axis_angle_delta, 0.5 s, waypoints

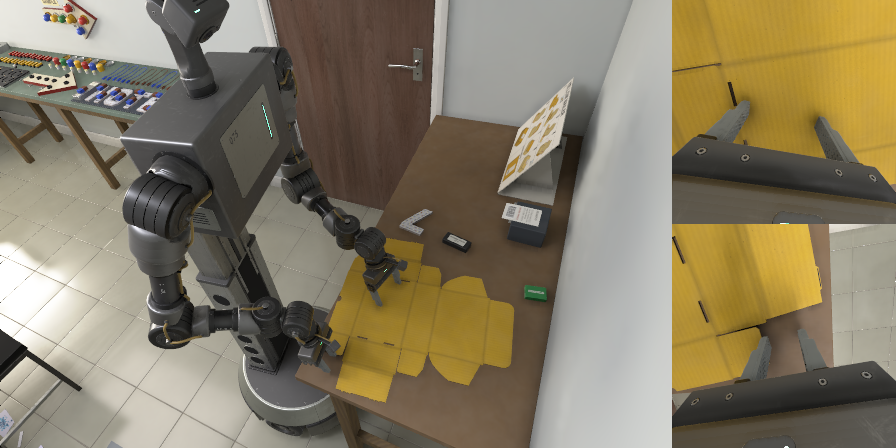R 299 -221 806, 26 -2 -97, -5 -100 1, 39. L 410 49 797, 24 -10 -96, -39 -92 0, 92. Base. Camera 619 -680 1944, -29 62 -73, 95 30 -13

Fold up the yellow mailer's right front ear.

right position: 0.3 5.8 3.6; rotation: 0.57 -0.73 0.37 11.4; gripper: 4.0
left position: -0.1 0.1 -0.8; rotation: 0.52 0.42 0.74 0.3; gripper: 9.2
base: 0.0 0.0 0.1
